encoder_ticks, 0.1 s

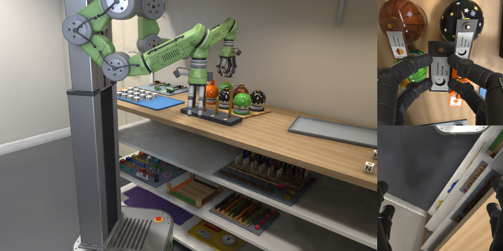R joints -6 -56 90 84 108 162 24, 346 -166 162, 0 0 -100, 0 100 0, 126, tips 18 -74 147, 18 74 147, -18 74 147, -18 -74 147. L joints 36 1 70 47 104 165 114, 450 469 190, 0 0 -100, -70 -71 0, 18, tips 18 16 146, 18 -17 146, -18 -18 146, -18 19 146. Torso joints 751. Base. Camera 435 -1280 478, -10 94 -33, 99 12 4
1980,1406,3067,3007,3277,3887,2321,126,18,-74,147,18,74,147,-18,74,147,-18,-74,147,2453,2059,2848,2581,3233,3926,3346,18,18,16,146,18,-17,146,-18,-18,146,-18,19,146,751,0,0,2048

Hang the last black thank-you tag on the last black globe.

1979,1407,3067,3006,3276,3887,2321,126,18,-74,147,18,74,147,-18,74,147,-18,-74,147,2453,2061,2847,2581,3234,3926,3346,3,18,8,143,18,-3,141,-18,-5,142,-18,5,141,751,0,0,2048
